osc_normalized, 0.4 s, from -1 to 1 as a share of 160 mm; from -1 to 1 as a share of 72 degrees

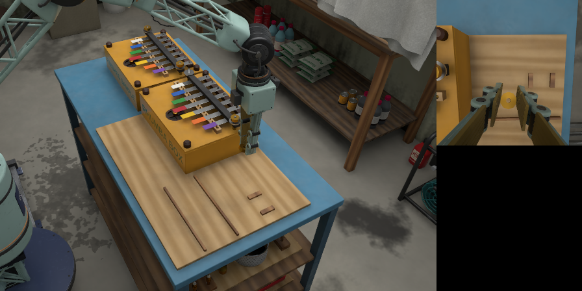R 807 -442 181, 1 -2 -100, -15 -99 2, 28. Base. Camera 206 -1215 1072, 39 62 -68, 86 -51 3

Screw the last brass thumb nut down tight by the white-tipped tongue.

[0.044, 0.562, 0.149, 0.002, 0.003, 0.475, 0.75, 0.000, 0.000, 0.000]
